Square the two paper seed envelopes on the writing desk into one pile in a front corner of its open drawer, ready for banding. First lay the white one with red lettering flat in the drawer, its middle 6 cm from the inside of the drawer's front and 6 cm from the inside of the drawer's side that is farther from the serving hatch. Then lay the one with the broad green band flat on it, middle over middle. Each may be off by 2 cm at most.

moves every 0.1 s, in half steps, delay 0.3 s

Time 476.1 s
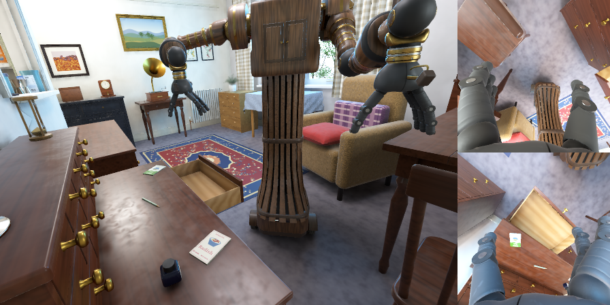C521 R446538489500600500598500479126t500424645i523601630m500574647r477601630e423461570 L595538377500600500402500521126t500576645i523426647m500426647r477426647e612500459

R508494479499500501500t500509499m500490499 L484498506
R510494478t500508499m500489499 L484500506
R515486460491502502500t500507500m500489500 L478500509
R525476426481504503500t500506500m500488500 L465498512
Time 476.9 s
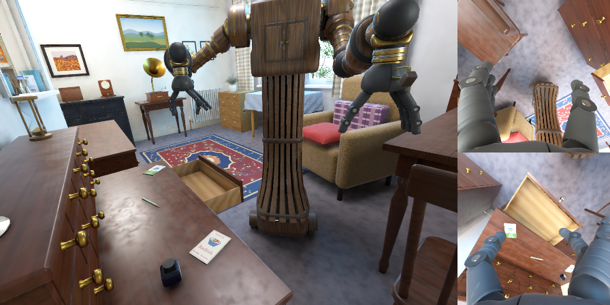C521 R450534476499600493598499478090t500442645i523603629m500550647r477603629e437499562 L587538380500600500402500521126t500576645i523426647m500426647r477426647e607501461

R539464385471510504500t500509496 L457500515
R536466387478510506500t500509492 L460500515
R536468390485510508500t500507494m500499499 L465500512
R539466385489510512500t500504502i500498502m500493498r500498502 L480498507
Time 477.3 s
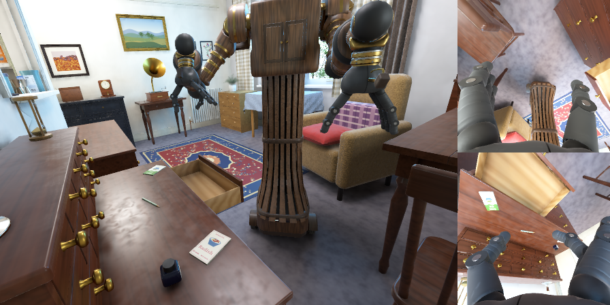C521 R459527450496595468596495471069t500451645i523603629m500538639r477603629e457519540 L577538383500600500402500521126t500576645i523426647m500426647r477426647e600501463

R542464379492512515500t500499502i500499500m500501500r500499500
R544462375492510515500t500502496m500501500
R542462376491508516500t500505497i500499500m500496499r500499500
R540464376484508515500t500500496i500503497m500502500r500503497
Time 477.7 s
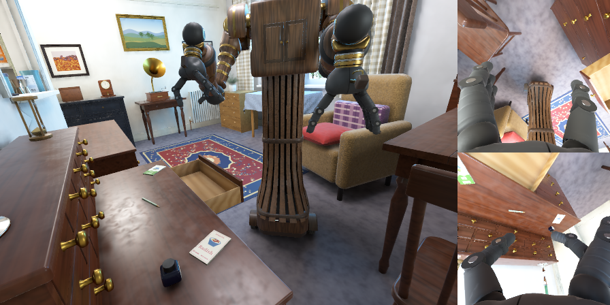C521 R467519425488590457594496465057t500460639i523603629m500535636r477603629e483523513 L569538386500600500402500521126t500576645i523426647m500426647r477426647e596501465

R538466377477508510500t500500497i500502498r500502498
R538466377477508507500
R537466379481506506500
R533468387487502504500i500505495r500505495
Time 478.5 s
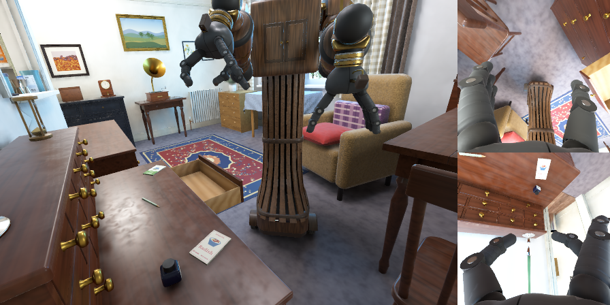C521 R485503371470577444589501454056t500462635i523597634m500536636r477597634e512497479 L570538386500600500402500521126t500576645i523426647m500426647r477426647e596501465

R499500490
hold
hold
hold
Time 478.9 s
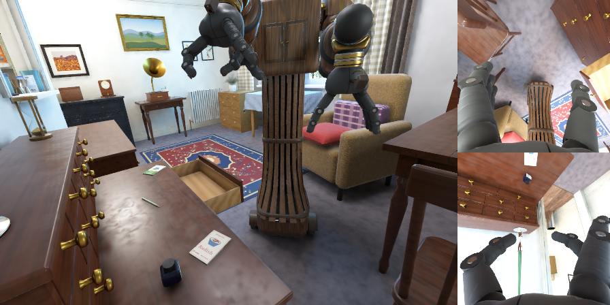C521 R489499357470576443589501454056t500462635i523598633m500536636r477598633e512482472 L570538386500600500402500521126t500576645i523426647m500426647r477426647e596501465

hold
L501500501
R500504500 L501506501
R500512500e500514500 L500514500e500514500
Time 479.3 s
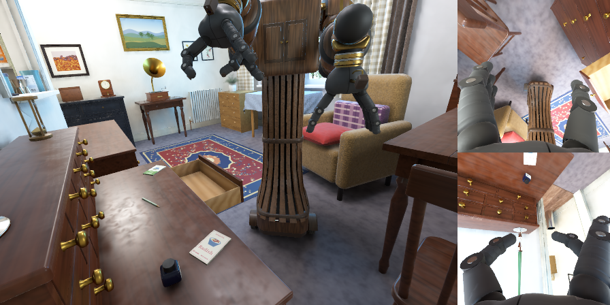C521 R489499357470576443589501454057t500462635i523598633m500536636r477598633e511482472 L570538386500600500402500521126t500576645i523426647m500426647r477426647e596501464

R499522501e500526500 L500520500e499524499
R500528500e500532500 L500526500e500530500
R500532500e500534500 L500532500e500534500
R501540501e500540500 L499542501e500540500
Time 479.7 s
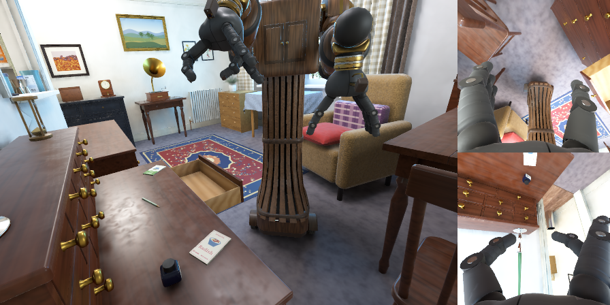C521 R489501357470576442589501454057t500462635i523598633m500536636r477598633e511483472 L570541386500600500402500521126t500576645i523426647m500426647r477426647e596502465

R501548501e501546501 L499548501e500544503
R500550500e501546501 L500550500e501544501
R500546500e500544500 L501546501e501544501
R500540500e500542500 L501540501e500542500
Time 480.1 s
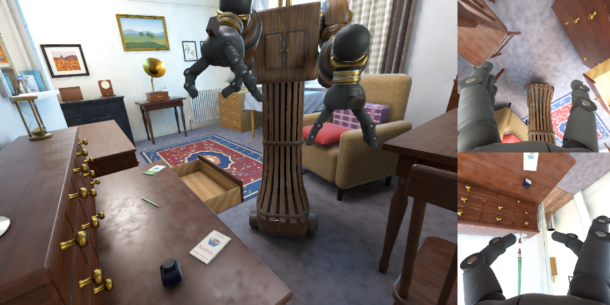C521 R489510357470576443589501454057t500462635i523598633m500536636r477598633e511491472 L570549386500600500402500521126t500576645i523426647m500426647r477426647e596510465

R500538500e500542500 L500538500e500540500
R499540501e500542500 L500542500e500542500
R499540501e500542500 L500540500e500542500
R501540501e500542500 L500540500e500542500
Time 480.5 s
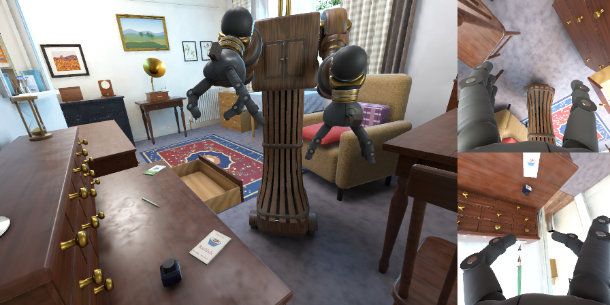C521 R489520357470576442589501454057t500462635i523598633m500536636r477598633e511501472 L570559386500600500402500521126t500576645i523426647m500426647r477426647e596520465

R501540501e500542500 L500540500e500542500
R501540501e500542500 L500540503e500542500
R500540500e500542500 L500540503e500542500
R500538500e500540500 L500540500e500542500
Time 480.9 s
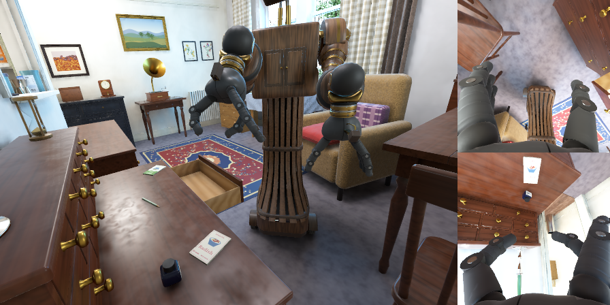C521 R489529357470576443589501454057t500462635i523598633m500536636r477598633e511510472 L570569385500600500402500521126t500576645i523426647m500426647r477426647e596529465

R500540500e500542500 L500542500e500542500
R500540500e500542500 L500540500e500542500
R500542500e500544500 L500540500e500542500
R499542501e500544500 L500542500e500542500
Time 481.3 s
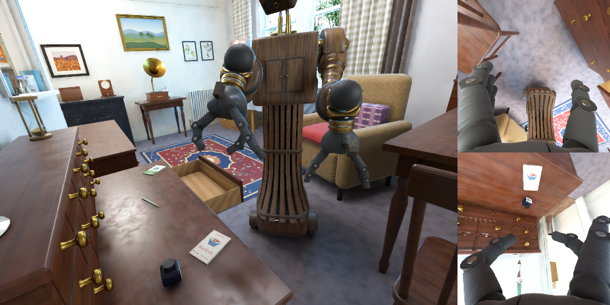C521 R489539357470576442589501454057t500462635i523598633m500536636r477598633e511519472 L570578386500600500402500521126t500576645i523426647m500426647r477426647e596538465

R500540503e500542500 L501540501e500542500
R501540501e501542501 L501540501e500542500
R501542501e500542500 L500542500e500542500
R500542500e500542500 L500542500e500542500
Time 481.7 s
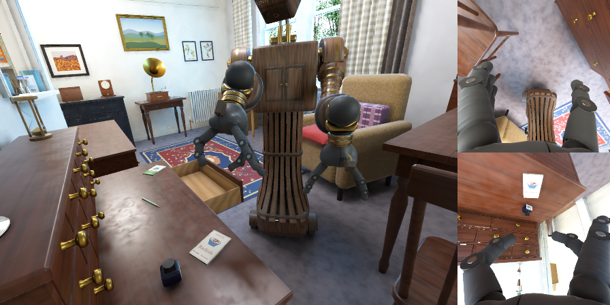C521 R489548357470576443589501454057t500462635i523598633m500536636r477598633e511529472 L570587385500600500402500521126t500576645i523426647m500426647r477426647e596547465

R500540500e500542500 L500540500e500542500
R500538500e500542500 L500538500e500542500
R500540500e500542500 L499540501e500542500
R500540500e500542500 L499542501e500542500
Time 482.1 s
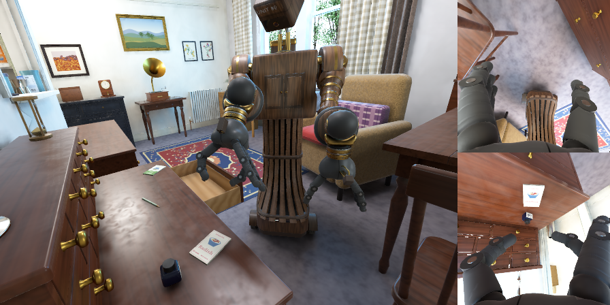C521 R489558357470576443589501454057t500462635i523598633m500536636r477598633e511538472 L570597385500600500402500521126t500576645i523426647m500426647r477426647e596557465

R500542500e500544500 L501544501e500542500
R501542501e500544500 L501542501e500542500
R500540503e500542500 L501540501e500542500
R500538503e500542500 L500538500e500540500
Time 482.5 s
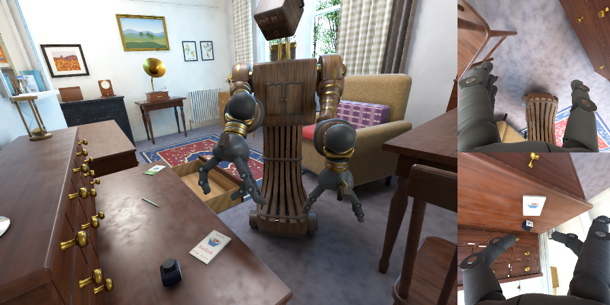C521 R489567357470576442589501454057t500462635i523598633m500536636r477598633e511547472 L569606385500600500402500521126t500576645i523426647m500426647r477426647e596566465

R499536501e500540500 L497534500e499538499
R497530500e499536499 L497528500e499536499
R499520501e499528499 L499520501e499530499
R499512501e500518500 L501514501e500518500
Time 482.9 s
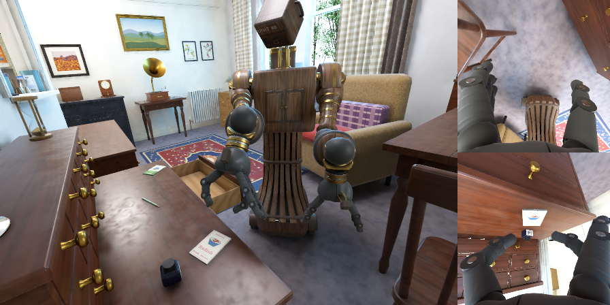C521 R489576357470576443589501454057t500462635i523598633m500536636r477598633e512557472 L570615386500600500402500521126t500576645i523426647m500426647r477426647e596575465

R501504501
hold
R503502500
hold
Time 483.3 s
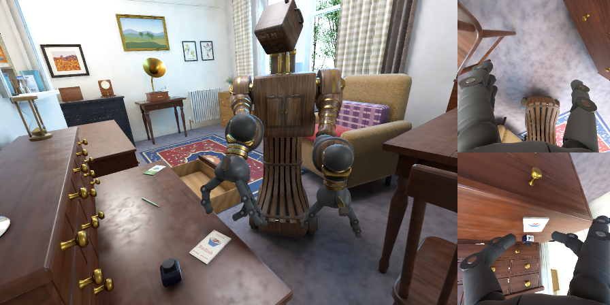C521 R489580357470576442589501454057t500462635i523598633m500536636r477598633e511563472 L570619386500600500402500521126t500576645i523426647m500426647r477426647e596582464

hold
R496510490499502501500
R493520480
R489530472497502500500 L500500500
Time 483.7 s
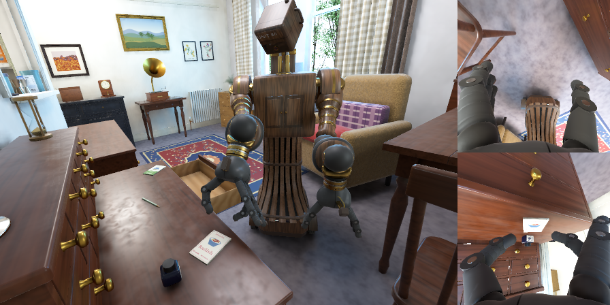C521 R489580357470576443589501454057t500462635i523598633m500536636r477598633e511563472 L570619386500600500402500521126t500576645i523426647m500426647r477426647e596582464

R487532471497502500500
R490528477
R491518484
R493514493
